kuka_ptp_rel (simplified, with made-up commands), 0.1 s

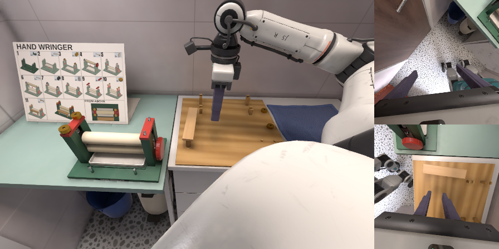R joints 113 89 -97 116 -82 104 -6, 343 -431 1009, 1 1 -100, 56 -83 0, 36. L joints -12 129 43 110 135 -97 42, 335 285 1177, 0 0 -100, 0 -100 0, 128. Torso joints 360. Base. Head -48 42. Camera 126 -62 1335, 50 -55 -67, -74 -67 0

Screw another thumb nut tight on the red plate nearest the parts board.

R: PTP_REL {A1 -0.64, A2 3.38, A3 0.20, A4 -0.27, A5 -1.47, A6 0.24, A7 -8.08}
